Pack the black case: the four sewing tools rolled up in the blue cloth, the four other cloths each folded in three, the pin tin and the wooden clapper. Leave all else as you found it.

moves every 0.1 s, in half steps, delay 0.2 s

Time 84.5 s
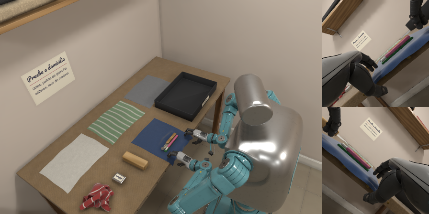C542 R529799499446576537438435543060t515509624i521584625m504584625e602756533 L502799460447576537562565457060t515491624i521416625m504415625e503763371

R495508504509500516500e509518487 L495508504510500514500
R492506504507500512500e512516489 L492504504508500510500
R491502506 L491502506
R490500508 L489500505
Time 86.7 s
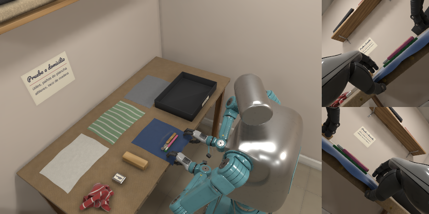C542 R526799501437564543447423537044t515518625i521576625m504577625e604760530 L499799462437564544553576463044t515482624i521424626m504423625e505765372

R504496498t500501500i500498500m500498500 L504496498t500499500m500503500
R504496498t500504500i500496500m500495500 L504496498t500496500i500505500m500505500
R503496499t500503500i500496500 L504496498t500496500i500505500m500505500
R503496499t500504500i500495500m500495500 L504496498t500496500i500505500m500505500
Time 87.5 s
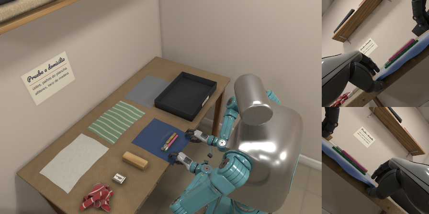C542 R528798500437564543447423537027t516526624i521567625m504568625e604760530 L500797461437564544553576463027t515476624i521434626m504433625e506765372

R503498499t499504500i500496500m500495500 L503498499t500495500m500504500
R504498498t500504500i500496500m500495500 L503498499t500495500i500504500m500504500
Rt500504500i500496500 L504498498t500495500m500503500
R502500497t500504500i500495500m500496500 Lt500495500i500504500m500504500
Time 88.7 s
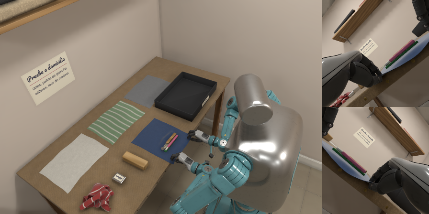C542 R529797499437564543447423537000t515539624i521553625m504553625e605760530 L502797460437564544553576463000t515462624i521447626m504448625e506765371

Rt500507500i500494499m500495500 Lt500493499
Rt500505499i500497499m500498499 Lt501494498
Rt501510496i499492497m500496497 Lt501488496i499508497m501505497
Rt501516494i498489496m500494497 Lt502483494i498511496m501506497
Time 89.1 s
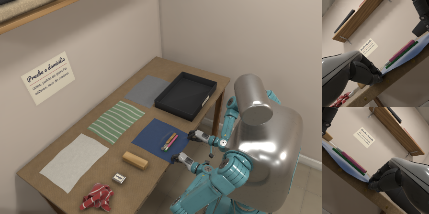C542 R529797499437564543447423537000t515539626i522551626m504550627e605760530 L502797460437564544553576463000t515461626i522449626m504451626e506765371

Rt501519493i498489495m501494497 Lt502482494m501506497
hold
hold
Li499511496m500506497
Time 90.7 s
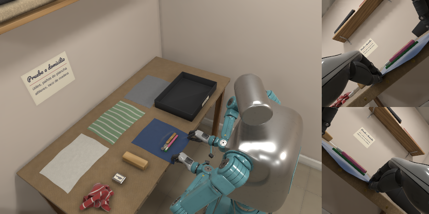C542 R529797499437564543447424537000t515539625i521551626m505549626e605760530 L502797460437565544553576463000t514461625i521450625m504452626e506765371

R495484504494500491500 L494484501494500491500
R495482504492500490500 L493482503494500491500
R495482504492500490500 L493482503492500490500
R494482506493500488500e491480513 L493480503492500487500
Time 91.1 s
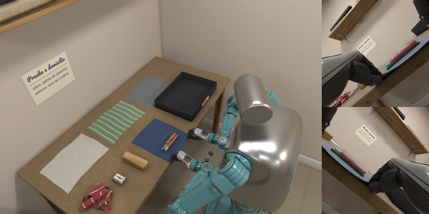C542 R528794500441570540443428539000t515539625i521551626m505549626e605758532 L501794460441570541557572460000t514461625i521450625m504452626e504763371

R493480507492500487500 L492480504492500487500
R492478509489500483500 L488478507488500485500
R488478511487500480500 L486478507486500481500
R484476513486500478500 L482476509486500478500
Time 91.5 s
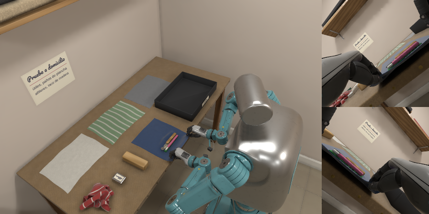C542 R527790501447577536437436544000t515539625i521551626m505549626e604754535 L500790461448577536563564456000t514461625i521450625m504452626e501761371

R481476514484500477500 L481476511485500476500
R480478516483500475500 L480478513483500475500
R480482516483500475500e483464515 L477480513482500476500e474470521
R480486516483500475500 L477486513482500476500e476468522
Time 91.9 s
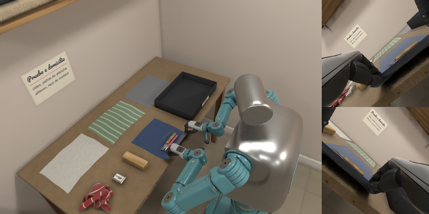C542 R524786503461588527427452550000t515539625i521551626m505549626e603749538 L496786463461588527572547450000t514461625i521450625m504452626e497756373

R479488517483500475500 L477488513483500475500
R479490517482500473500 L477490513482500473500
R479492517482500473500 L477492513482500473500
R477494516483500475500 L477494513483500475500
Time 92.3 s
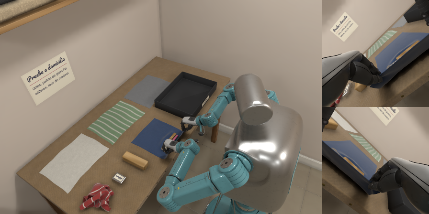C542 R520783506478596515420473554000t515539625i521551626m505549626e599742541 L492783466478596516579527445000t514461625i521450625m504452626e492750377

R480494516486500478500 L477494513484500477500
R484494513488500482500 L482496509488498482500
R489498509490500486500 L486498507490498486500
R494500506
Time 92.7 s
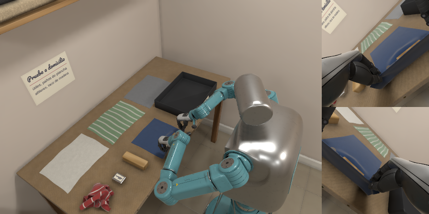C542 R517782509495600503418494556000t515539625i521551626m505549626e596737542 L488782468495600503582506443000t514461625i521450625m504452626e490746382

R498500503499502497500
L498500499500500500500
hold
hold
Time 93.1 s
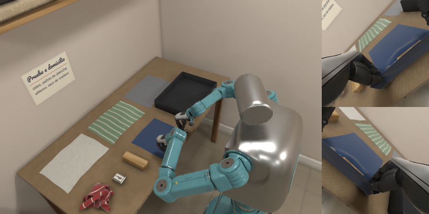C542 R516781509500600500418500557000t515539625i521551626m505549626e594736542 L488781469500600500582500443000t514461625i521450625m504452626e489745384

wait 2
R503502499 L502502497
R504502498 L503502495 B502500500
R508500496 L507500493 B505500500
R512500493 L510500492 B507500500
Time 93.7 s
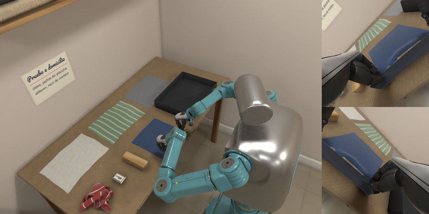C542 R516781509500600500418500557000t515539625i521551626m505549626e594736542 L488781469500600500582500443000t514461625i521450625m504452626e489745384

R514502493 L511502491 B508500500
R517500489 L515500488 B509500500
R519500486 L519500486 B511500500
R520500487e505496503 L520502484 B512500500
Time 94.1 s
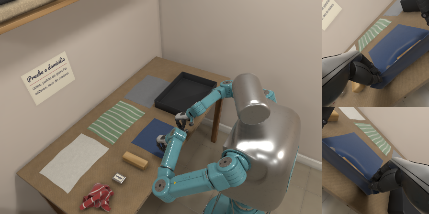C542 R516781509499600500418500557000t515539625i521551626m505549626e592737543 L487781469500600500582500443000t514461625i521450625m504452626e487745385

R522500486 L523502484 B514500500
R525500483 L524500482 B515499500
R527502482 L525500481e497500493 B515499500
R527500482 L527500482e497500493 B515500500
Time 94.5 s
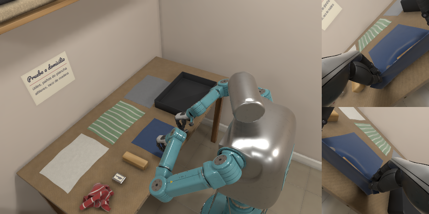C542 R516781509499600500418499557000t515539625i521551626m505549626e589737547 L488781469500600501582500443000t514461625i521450625m504452626e484746386

R528500483 L528500480 B516500500
R527500482 L528500480 B516500500
R528502483 L527500482 B516500501
R527500482 L525500481 B515500501
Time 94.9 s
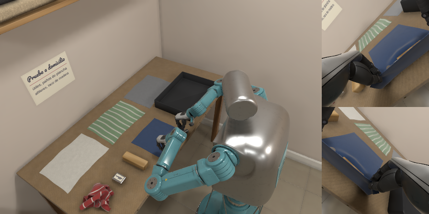C542 R516781509499600500418499557000t515539625i521551626m505549626e585738551 L488781469500600501582500443000t514461625i521450625m504452626e478747388

R524500482 L524500482 B515500500
R524500485 L523500484 B514500500
R523500487 L522500486 B513500500
R520500487 L519500486 B511500500
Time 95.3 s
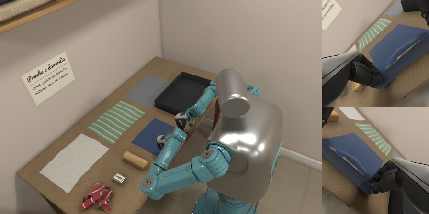C542 R515781509499600500418500557000t515539625i521551626m505549626e580740554 L487781468500600501582500443000t514461625i521450625m504452626e474749391

R516500487e498498499 L516500487 B510500500
R514500490 L514500490 B508499500
R512500493 L511500491 B507499500
R511500495 L509500494 B505500500
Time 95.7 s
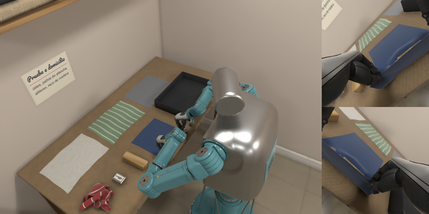C542 R516781509499600500418500557000t515539625i521551626m505549626e576741557 L487781469500600501582500443000t514461625i521450625m504452626e470750393

L505500496
R501500498
hold
hold
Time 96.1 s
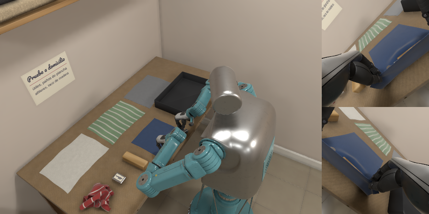C542 R515781509500600500418500557000t515539625i521551626m505549626e574741558 L487781469500600500582500443000t514461625i521450625m504452626e469750394

hold
R500500500
hold
L500500500
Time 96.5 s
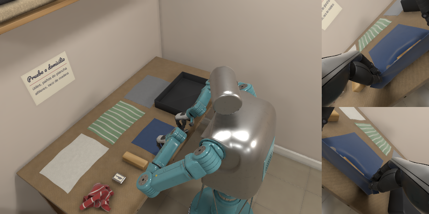C542 R516781509500600500418500557000t515539625i521551626m505549626e574741558 L488781468500600500582500443000t514461625i521450625m504452626e469750394

hold
hold
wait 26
R495500504496500492500 L493500503496500492500
R487502508490500486500 L487502508490500486500
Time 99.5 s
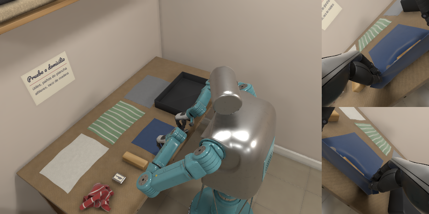C542 R516781509500600500418500557000t515539625i521551626m505549626e574741558 L488781468500600500582500443000t514461625i521450625m504452626e469750394

R481504514486500481500 L482504512486500481500
R480504516485500476500 L478504514484500477500
R480504516483500475500 L477504516483500475500
R477504516482500473500 L477504513482500473500
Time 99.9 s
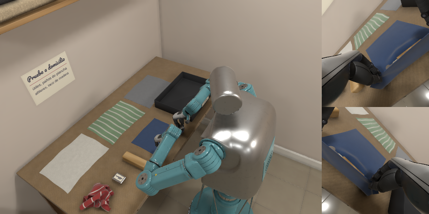C542 R513782511510599492419513557000t515539625i521551626m505549626e574740558 L485782470511599493582487444000t514461625i521450625m504452626e468749396

R477504516482500473500 L478504514482500473500
R480506516482500473500 L478506514482500473500
R482508512482500473500 L481510511482500473500e489480524
R483510511482498473500 L481512511482500473500e486470524
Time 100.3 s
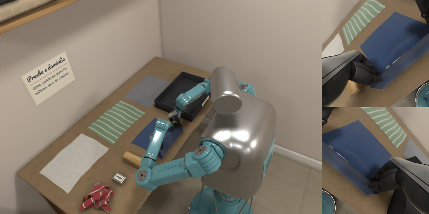C542 R510783514529594480423535554000t515539625i521551626m505549626e570738558 L482783473529593479577464447000t514461625i521450625m504452626e467747400

R485516512480500472500 L483514511482500473500e492478526
R485518512480500472500 L483516511483500472500
R486518510482500473500 L486520507483500475500
R487518508484500477500 L487520508485500476500e502490530
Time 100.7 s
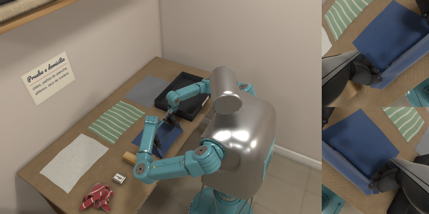C542 R507785515547582467433557547000t515539625i521551626m505549626e566737556 L479785475547582467568443453000t514461625i521450625m504452626e466743406

R490520508486500478500 L491520506486500478500e497484529
R494520506486500481500 L489518505486500481500e500488529
R492520504488500482500 L491520503488500482500
R494518506489500483500 L493520503488500482500
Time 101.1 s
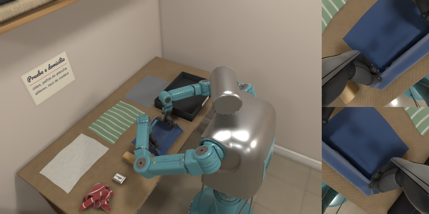C542 R505789517560568458444573539000t515540625i521551626m505549626e560738551 L477789476560568459556427461000t514461625i521450625m504452626e466741413

R496516502490500486500 L496518502490500486500
R498512503492500490500 L496512502492500490500
R499508502 L497506501
hold
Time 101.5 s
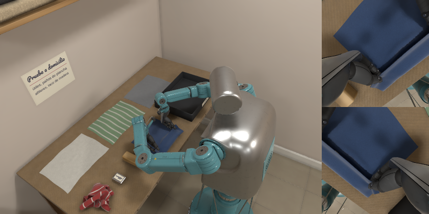C542 R504792517567557453453582532000t515540625i521551626m505549626e555739547 L476792477568557454547418468000t514461625i521450625m504453626e468741419

hold
hold
hold
hold
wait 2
